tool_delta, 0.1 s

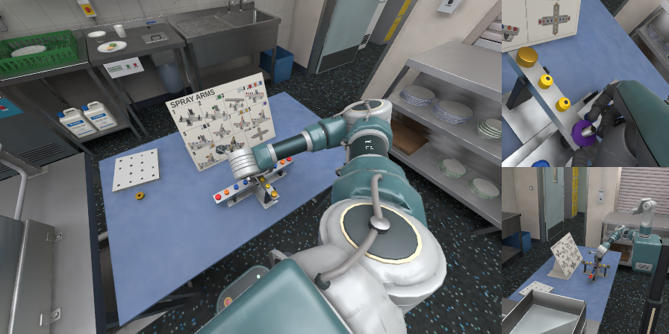R 25 555 364, -1 100 2, 57 -1 82, 23, tips 17 20 107, 17 72 108, 6 44 72, -10 41 62, -21 39 57. Base. Head -35 54. Camera 648, 0 81 58, 100 0 0

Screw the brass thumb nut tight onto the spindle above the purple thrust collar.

R500500484500500500499t500501500i500500500m500500502r500500501l500500502 B500500500
